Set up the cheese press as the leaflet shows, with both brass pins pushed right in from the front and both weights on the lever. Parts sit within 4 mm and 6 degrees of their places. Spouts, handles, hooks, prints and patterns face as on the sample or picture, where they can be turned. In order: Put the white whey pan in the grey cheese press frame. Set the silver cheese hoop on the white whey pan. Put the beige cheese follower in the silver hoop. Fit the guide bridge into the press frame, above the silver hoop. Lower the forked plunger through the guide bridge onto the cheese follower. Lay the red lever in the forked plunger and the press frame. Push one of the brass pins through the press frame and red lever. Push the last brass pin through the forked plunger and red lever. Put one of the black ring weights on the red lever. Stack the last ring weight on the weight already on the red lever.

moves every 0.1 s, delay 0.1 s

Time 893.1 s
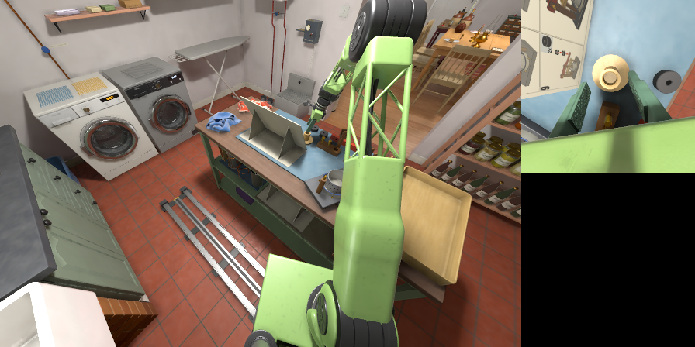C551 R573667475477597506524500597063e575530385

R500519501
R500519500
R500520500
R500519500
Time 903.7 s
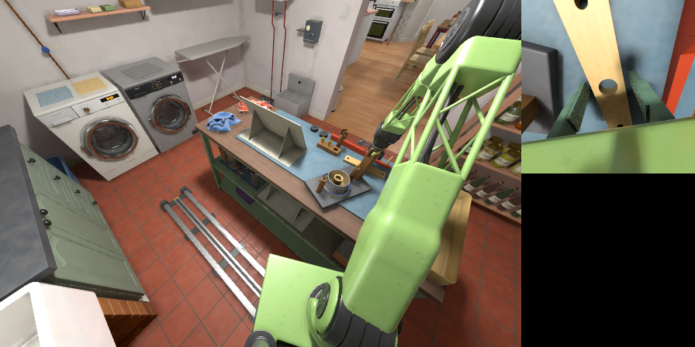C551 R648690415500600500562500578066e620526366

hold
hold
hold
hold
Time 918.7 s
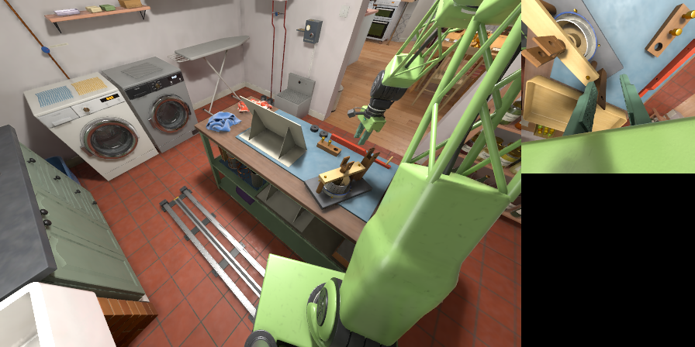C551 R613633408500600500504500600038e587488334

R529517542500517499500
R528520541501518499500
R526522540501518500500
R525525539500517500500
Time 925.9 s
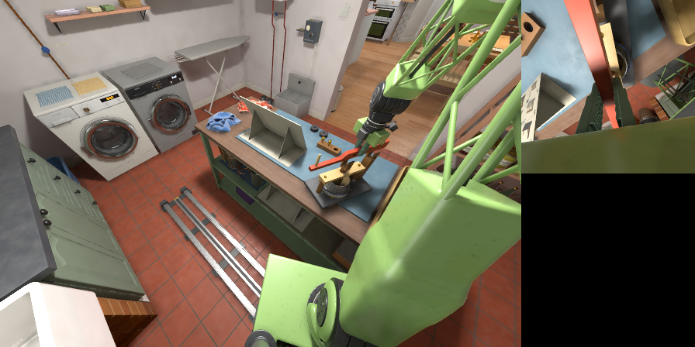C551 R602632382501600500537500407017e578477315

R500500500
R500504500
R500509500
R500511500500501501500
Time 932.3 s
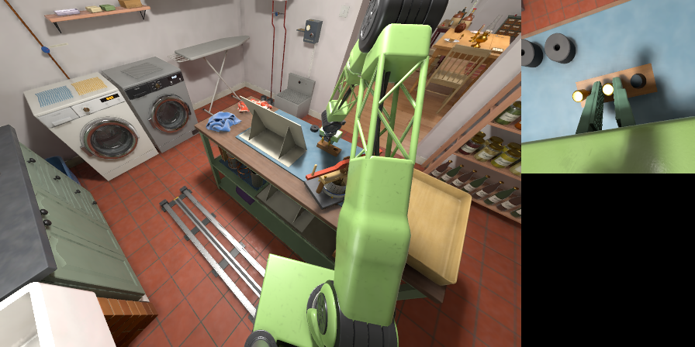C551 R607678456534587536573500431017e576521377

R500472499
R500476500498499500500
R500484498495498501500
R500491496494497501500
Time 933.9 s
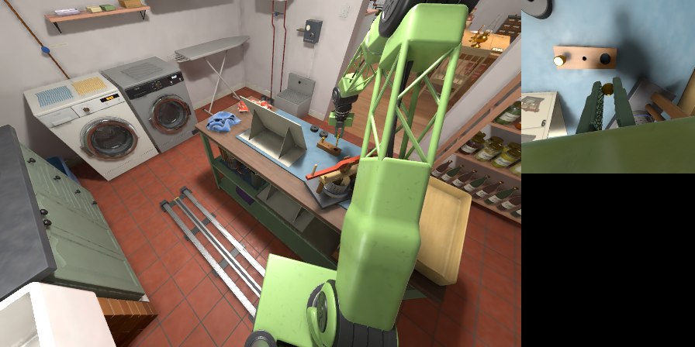C551 R610658441520598491590479462017e581513369

R504493483484491503500
R504493483483491503500
R504492483483492503500
R505492484484492503500
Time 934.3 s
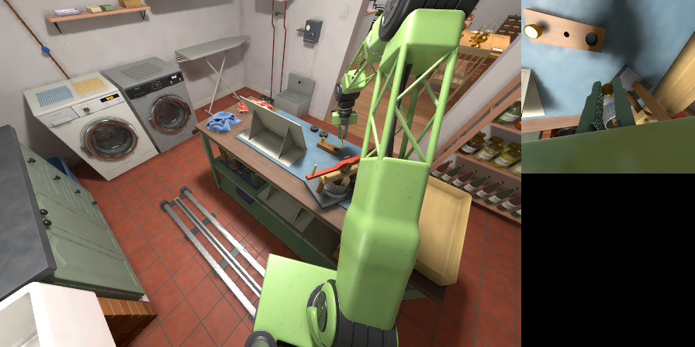C551 R611655433518594470595476481017e582516372

R505492483484491503500
R505492483483491503500
R505492484483492503500
R506492484484492503500
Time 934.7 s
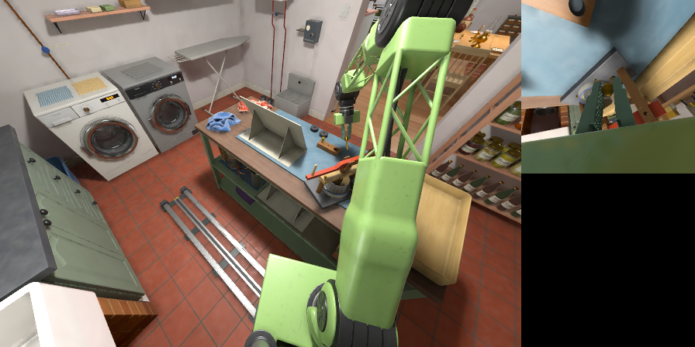C551 R614651426518585450598479500017e583520375

R505491483484491503500
R505491484484491502500
R506492484483491502500
R506492484483491503500
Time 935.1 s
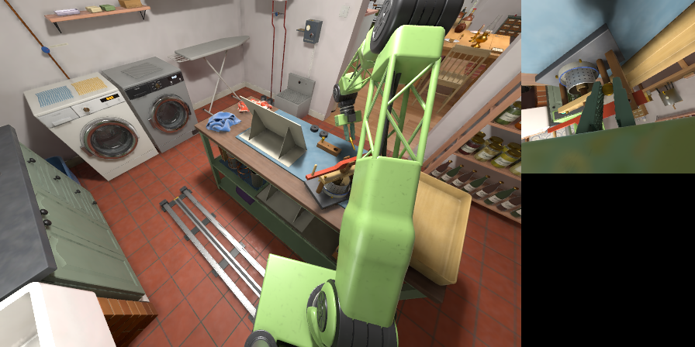C551 R616648419523571434597485518017e583524379

R506492485484492503500
R506492485484492503500
R507493485484492503500
R505495489488494502500
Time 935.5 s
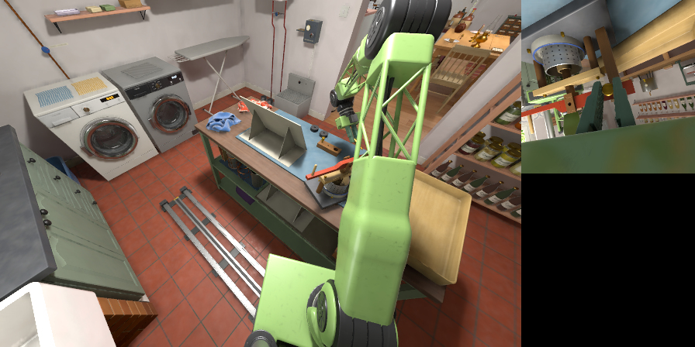C551 R619644412529555421594496533017e583528382

hold
R500499499499499500500
hold
hold
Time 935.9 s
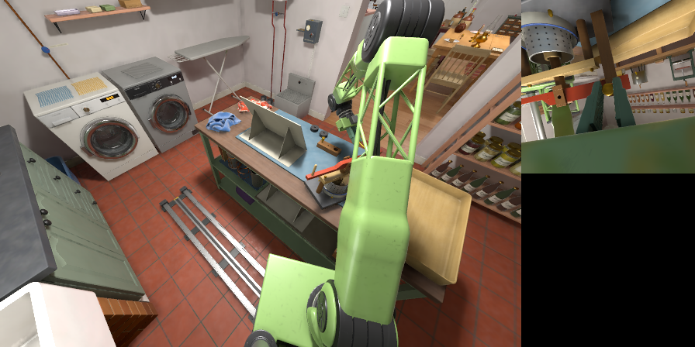C551 R620643410532549419593500537017e583529383

R502501497
R503502493
R504501490500499500500
R504500489
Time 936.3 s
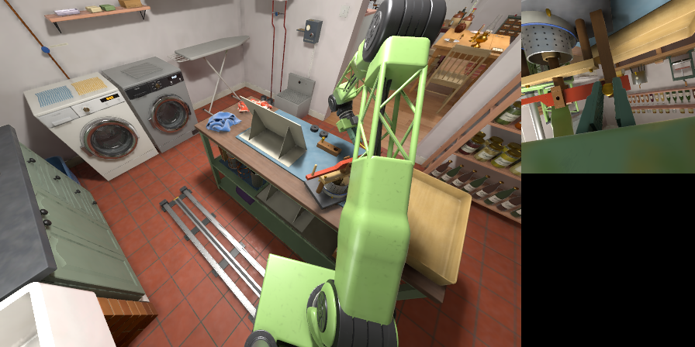C551 R621644408532549419593500537017e584528382

R505500488
R505501487
R506500486
R507500483
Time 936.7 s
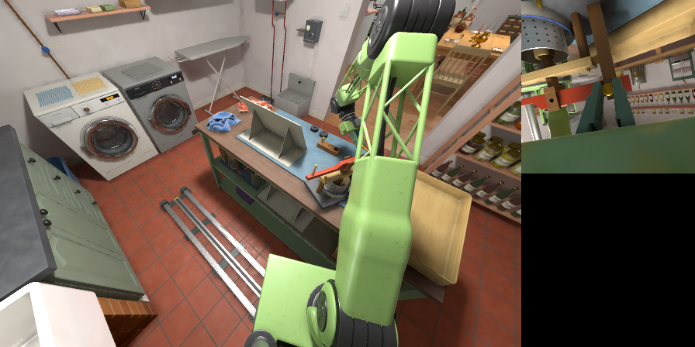C551 R623644403533549419593500538017e585525379

R507501482
R507501483
R506501485
R505501487
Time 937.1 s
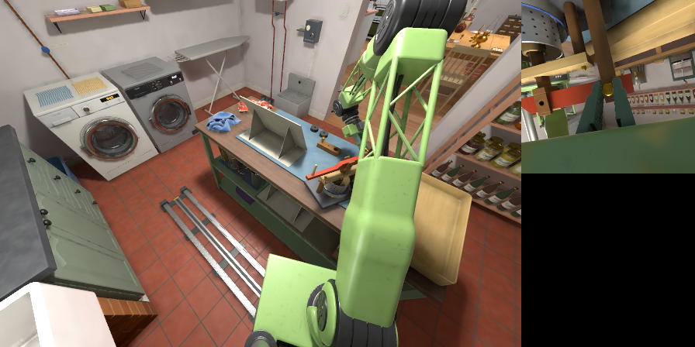C551 R625644397533549419593500538017e587523377

R504501491
hold
hold
R500501500
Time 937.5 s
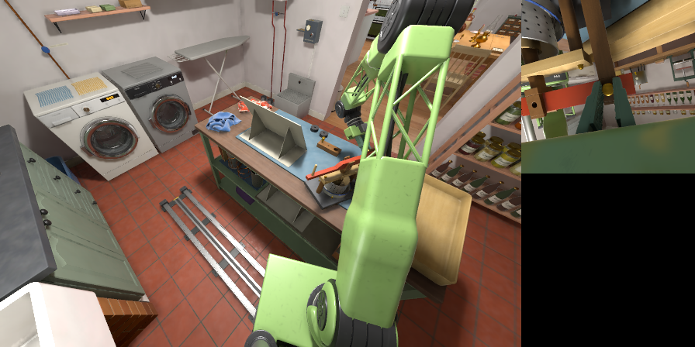C551 R626644395533549419593500538017e587522376

hold
hold
R501501500500500500511
hold
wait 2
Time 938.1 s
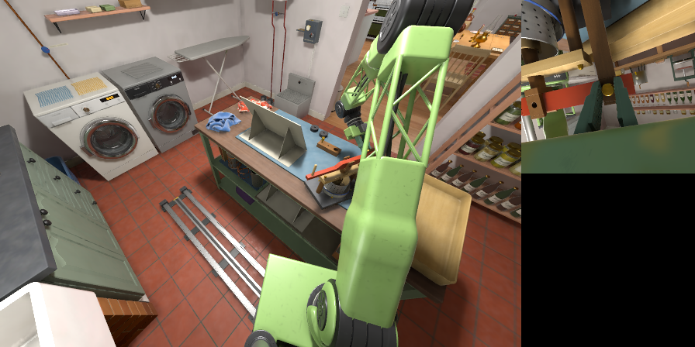C551 R626644395533549419593500537028e588523376

R498500503
R495500512
R492501520501500500500
R490503524506500502500
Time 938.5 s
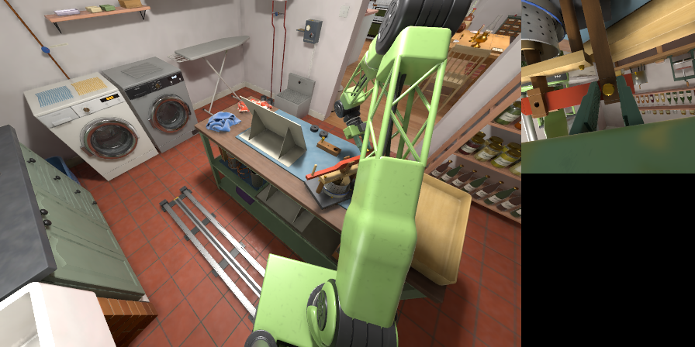C551 R625644398533549419593500537028e586524378

R490505524511501504506
R490507524514501505500
R490510524516501505500
R489509524517501505500
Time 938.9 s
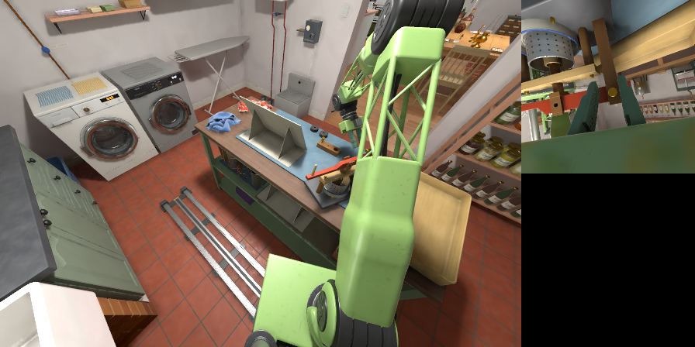C551 R620647409528564428593499536034e584522376

R489509524517501506500
R490510525517500506500
R490509525518500506500
R489509525518501506500
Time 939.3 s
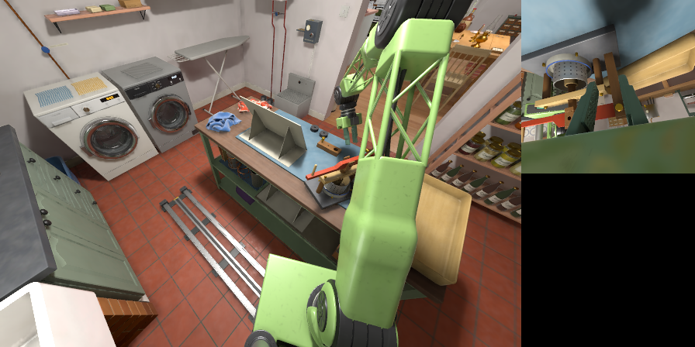C551 R615651420522582447594498535034e583517372

R489509525517501506500
R489509525517501506500
R489508525517501506500
R489508525517501506500
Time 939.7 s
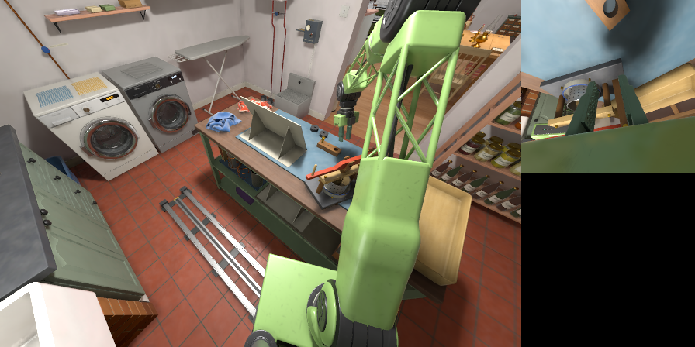C551 R610655431513594470594497533034e583514369

R489508525518501506500
R489507525518501506500
R489507525517500507500
R489507526517500507500
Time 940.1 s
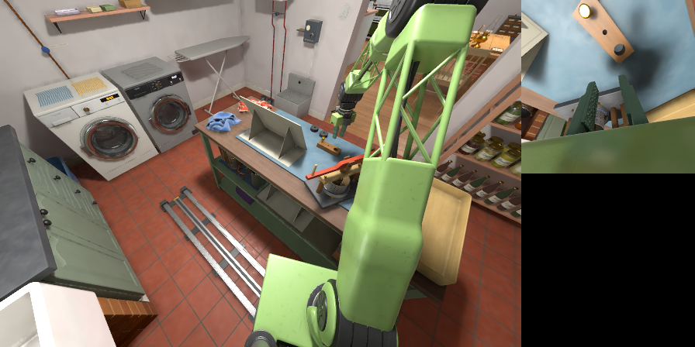C551 R605658443504600495595498531034e584512367

R489507525517501506500
R489507524517501506500
R490507523516501506500
R492507518513501505500
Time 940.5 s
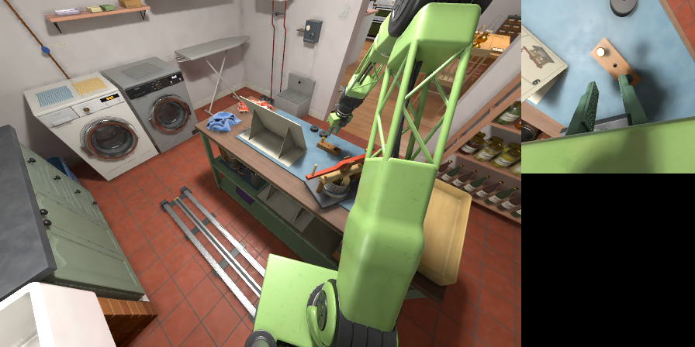C551 R600661454495598521595499530034e585512367

R494506514511500503500
R494505512510500503500
R495504511509500503500
R496505509507500503500
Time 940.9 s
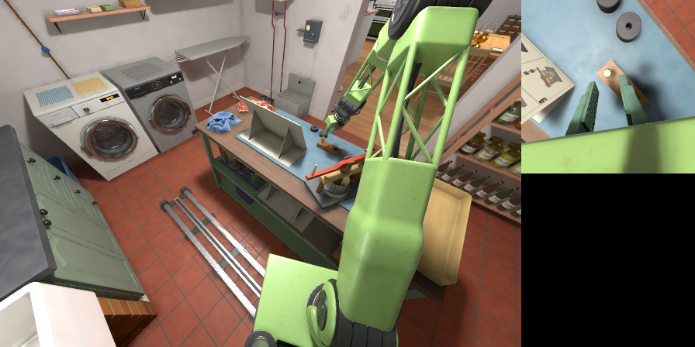C551 R597663460490593536596499529034e586514369

R497506507506501503500
R497505506506501503500
R498505506506500502500
R499504505505500501500
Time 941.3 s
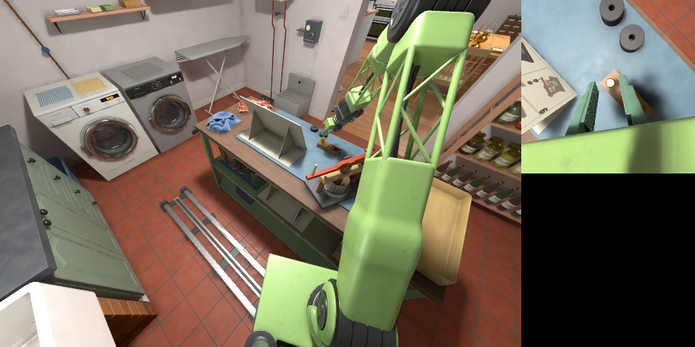C551 R596666463487588545596500528034e587516370

hold
hold
hold
hold
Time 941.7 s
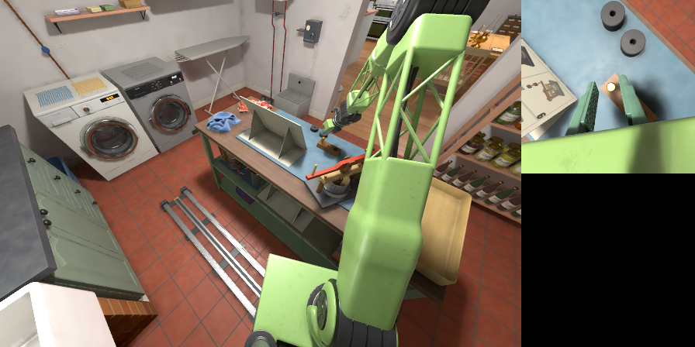C551 R596667464486587548596500528034e588517371

R500508500501500500500
R500515501
R501519501500500501500
R500518500
